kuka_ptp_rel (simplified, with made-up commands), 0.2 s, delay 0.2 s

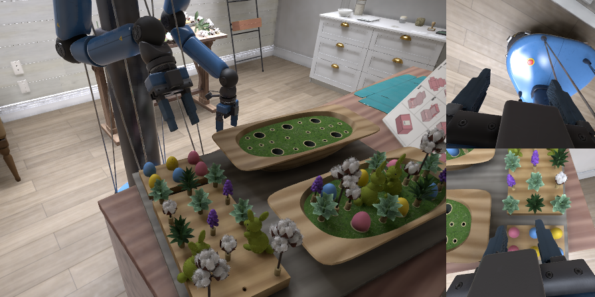R joints -4 -27 138 -14 -75 21, 392 -247 986, 60 -19 -78, -31 -95 0, 47. L joints 2 -29 92 0 -62 -2, 198 220 682, 0 0 -100, 0 -100 0, 94. Torso joints 755. Base. Camera 826 -700 1339, -47 68 -57, 81 59 2

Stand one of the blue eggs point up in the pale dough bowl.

R: PTP_REL {A1 2.58, A2 -3.27, A3 -3.86, A4 -2.74, A5 4.79, A6 6.05}
